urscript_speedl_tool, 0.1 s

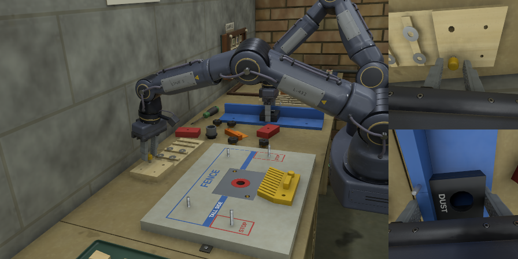R 290 476 1387, 0 100 0, -39 0 -92, 88. L -172 455 1008, -14 99 10, -59 0 -81, 32. Base. Camera 503, -2 35 94, 100 6 0

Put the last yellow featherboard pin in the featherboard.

speedl(in_tool([0.000, 0.000, 0.000, 0.00, 0.00, 0.00]), a=5) # right
rq_move(75) # right
speedl(in_tool([0.003, 0.003, 0.002, 0.00, 0.00, 0.00]), a=5) # left
rq_move(255) # left
set_base([0.000, 0.000, 0.00])
